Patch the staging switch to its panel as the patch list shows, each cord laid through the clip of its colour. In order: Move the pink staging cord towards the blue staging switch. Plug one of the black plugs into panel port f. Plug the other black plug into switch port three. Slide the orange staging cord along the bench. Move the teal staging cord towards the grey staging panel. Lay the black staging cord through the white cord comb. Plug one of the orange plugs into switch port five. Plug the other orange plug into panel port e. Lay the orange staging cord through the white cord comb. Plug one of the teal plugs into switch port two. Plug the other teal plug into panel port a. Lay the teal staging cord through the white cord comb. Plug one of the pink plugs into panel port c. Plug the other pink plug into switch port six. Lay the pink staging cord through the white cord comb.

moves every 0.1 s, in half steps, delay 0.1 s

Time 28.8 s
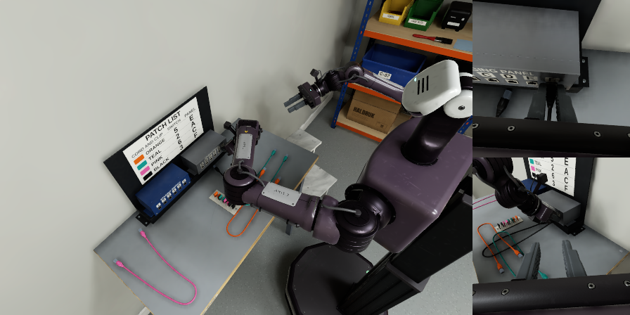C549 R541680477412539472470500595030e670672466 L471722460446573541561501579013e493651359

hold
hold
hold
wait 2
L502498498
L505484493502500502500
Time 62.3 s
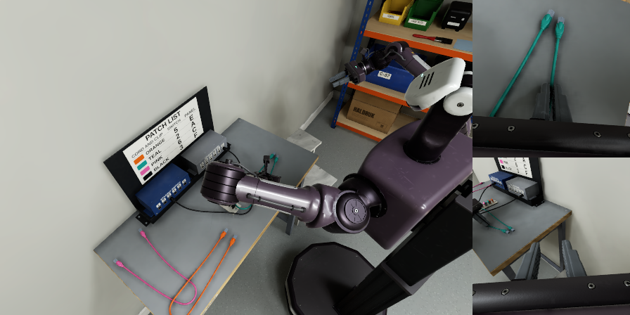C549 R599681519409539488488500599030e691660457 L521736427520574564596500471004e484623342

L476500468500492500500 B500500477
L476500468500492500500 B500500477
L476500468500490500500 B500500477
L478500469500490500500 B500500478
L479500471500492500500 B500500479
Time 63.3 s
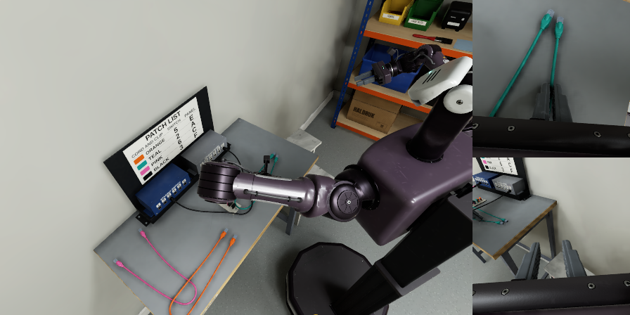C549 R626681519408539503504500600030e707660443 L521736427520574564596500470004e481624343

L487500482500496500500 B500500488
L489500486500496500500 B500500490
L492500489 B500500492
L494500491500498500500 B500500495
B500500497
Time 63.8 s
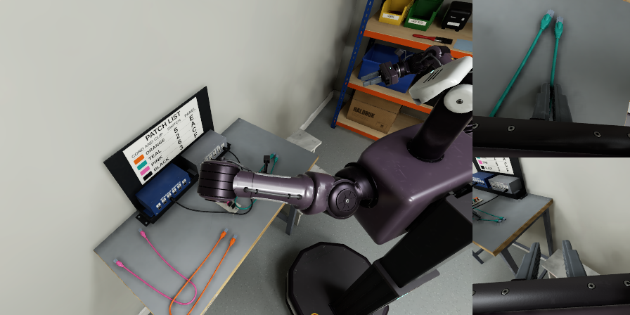C549 R632681518408539507508500600030e711660438 L521736427520574564596500470004e481624344

L497500496
hold
hold
hold
Le496510487
Le493532463
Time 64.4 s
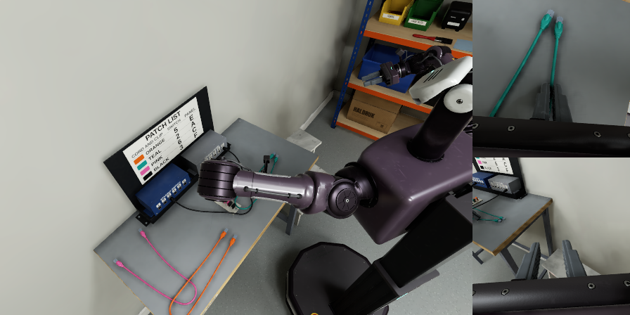C549 R633681518408539507508500600030e711660438 L521736427520574564596500470004e481624344

Le492542447
Le496550446
Le499550447
Le503556449
Le505554452
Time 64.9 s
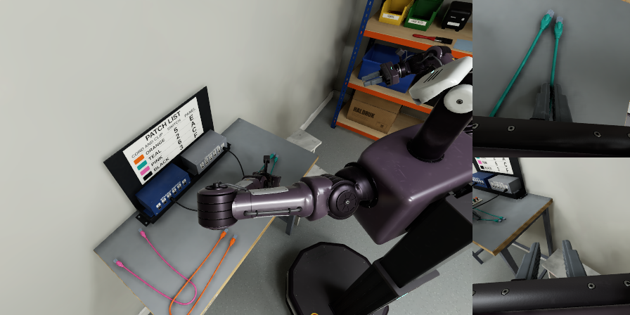C549 R633680518408539507508500600030e711660438 L521736427520574564596500470004e480638328

Le509550460
L498498498500498500500e510550464
L499492506500488500500e517570460
L499488516500478500500e524596463
L503488526500472500500
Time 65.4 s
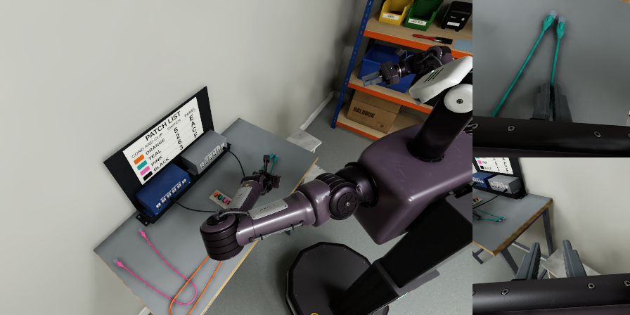C549 R633681518408539507508500600030e711660438 L521736428518574565597500474004e482650319

L503494530500468500500
L504498534500466500500
L504498534500466500500
L502498532500466500500
L501498530500466502500
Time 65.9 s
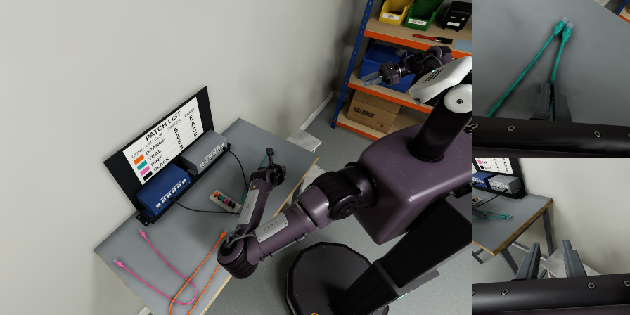C549 R633681518408539507508500600030e711660438 L522734437498574567600499504004e490678319

L501498530500466502500
L499496531500464500500
L498498533500464500500
L498498533500466500500
L494498534500466500500
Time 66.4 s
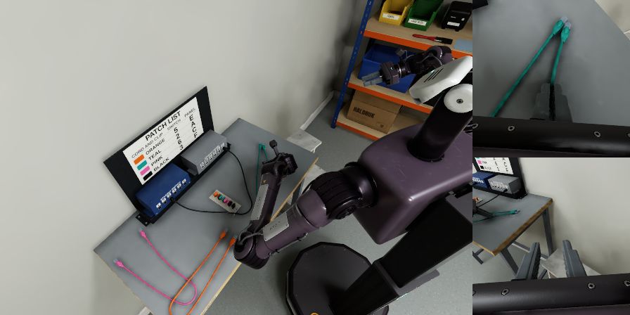C549 R633681518408539507508500600030e711660438 L522734447474574561592500540004e502699335

L492500534500466500500
L490500536502466500500
L488498537502466500500
L486498537500466500500
L488500537500466500500
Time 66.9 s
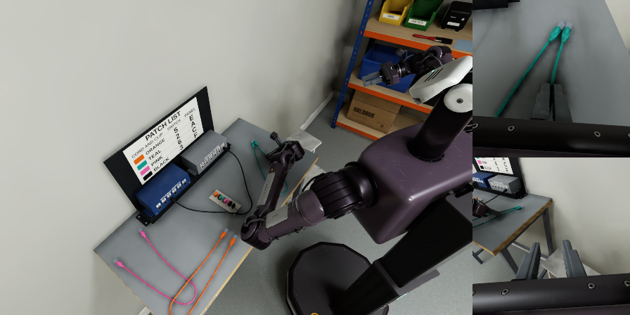C549 R633681518408539507508500600030e711660438 L520734457457574551576500565004e504703349

L488500537500466500500
L488498537500466500500
L490498534500470500500
L493498526500474500500
L496498513
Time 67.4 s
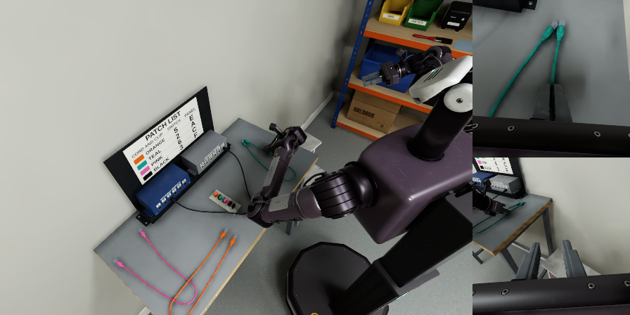C549 R633681518408539507508500600030e711660438 L517734469442575533550500587004e511703370

L498498502502496500500
hold
hold
hold
hold
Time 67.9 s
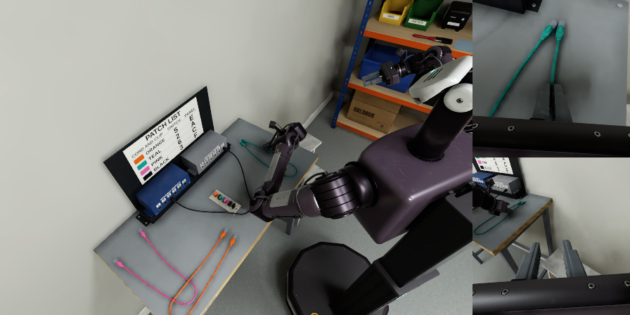C549 R633681518408539507508500600030e711660438 L517734470441574531546500589004e511702371

L499500496
hold
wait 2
L502500498500502500500
L516502509500512500500
L532504521500524502500
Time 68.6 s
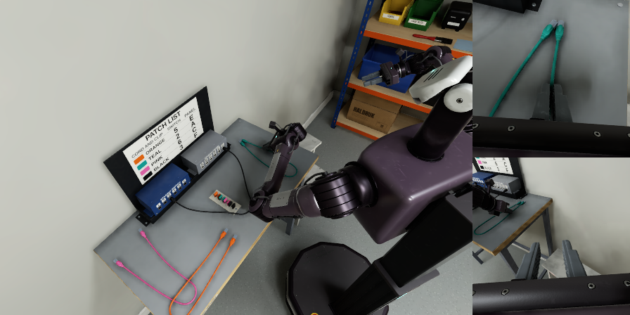C549 R633681518408539507508500600030e711660438 L517734470441575531547500588004e511702371

L540504527500530502500
L537504526500528500524
L523502514500518498500
hold
hold
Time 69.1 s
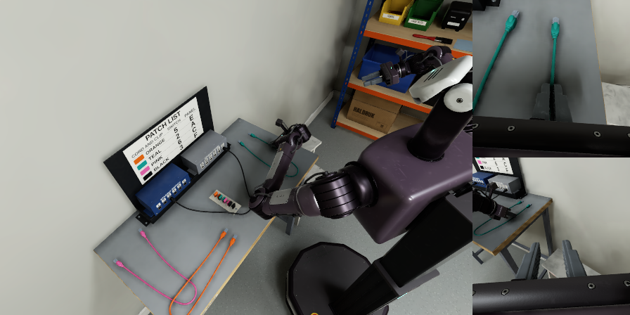C549 R633681518408539507508500600030e711660438 L526735476449574543565501576004e511702373

L498498498
hold
L500498498
hold
L499496496
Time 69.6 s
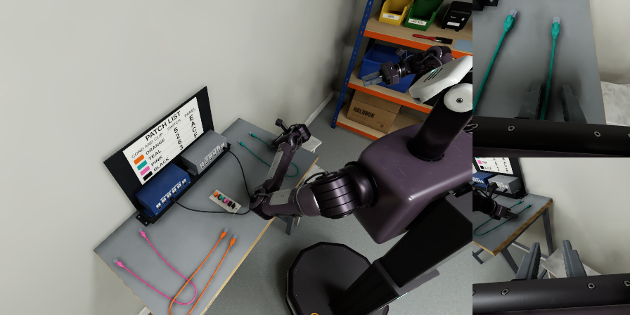C549 R633681518408539507508500600030e711660438 L526735476449574543565500576028e512702373

L501480494
L505458493
L508438490
L512430488
L510436488
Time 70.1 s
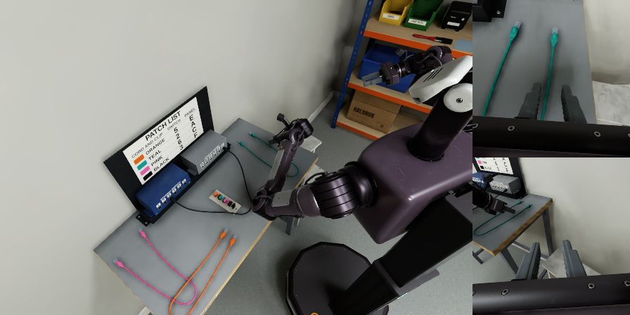C549 R633681518408539507508500600030e711660438 L527725475449574543565500576028e514703373

L506450491
L501474496
L500492498
hold
hold
L499486496502512500500
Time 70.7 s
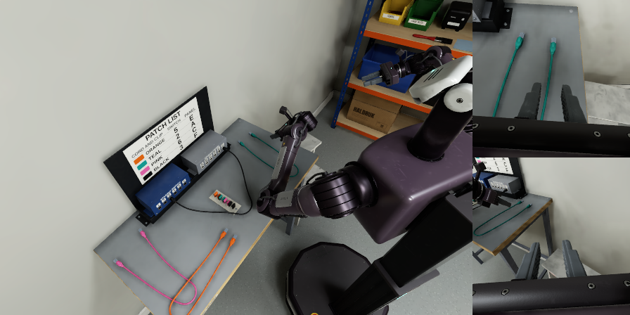C549 R633681518408539507508500600030e711660438 L529717474449574543565500576028e518705375

L500476498502524500500
L500482498500518502500
Le513506506
L500498498500500500500e521506512
Le523506514
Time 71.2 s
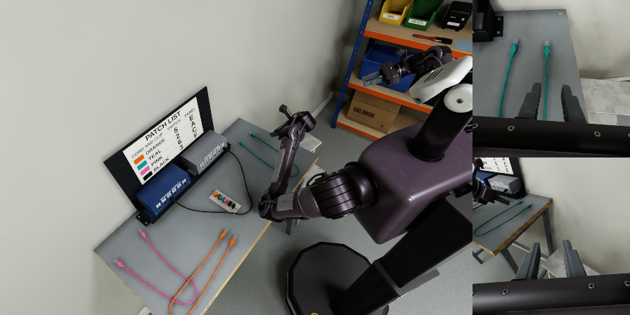C549 R633681518408539507508500600030e711660438 L529713474454574549574501568028e521708373

Le521504514
Le523502516
L497498496500502500494e523502516
L492488491502514500500e516508499
L487478484502528502500
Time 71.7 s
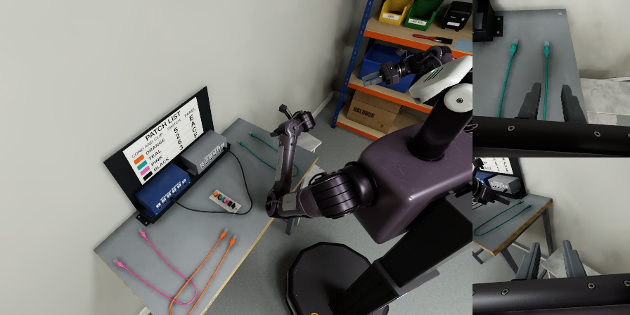C549 R633681518408539507508500600030e711660438 L529713474454574550574501567028e526709375

L479476471505534503500
L468480461507536503500
L456484451509536504500
L451488444509534504500
L448492440509534504500e481506438
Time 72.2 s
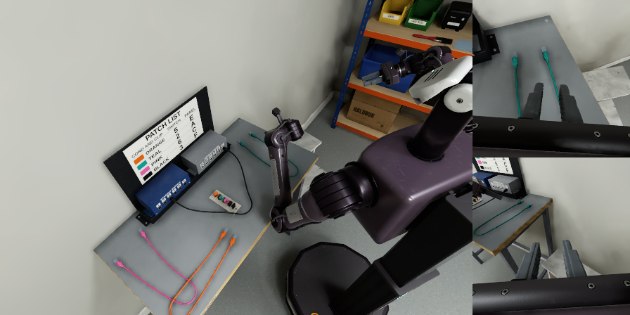C549 R633681518408539507508500600030e711660438 L522708466470570565591500541022e530715363

L450492438511534502500e434486417
L449492434509534502500e412468394
L455496431506536501500e418454383
L462498426504536499500e431442380
L468500423502536500500e447432386
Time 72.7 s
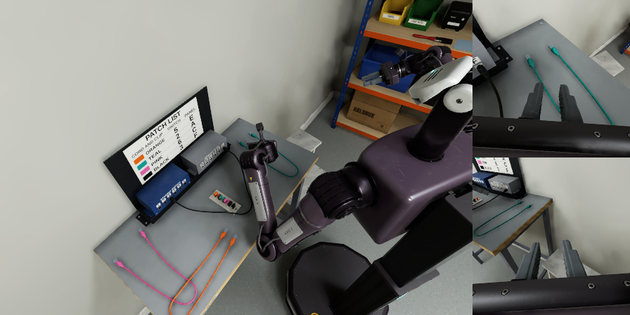C549 R633681518408539507508500600030e711660438 L508707448492564577600501510022e515710337

L471502420500538498500e460428393
L473506418498538498500e471426408
L476510413496536501500e479424418
L480510410494534501500e483424430
L483512408492536501500e485422442
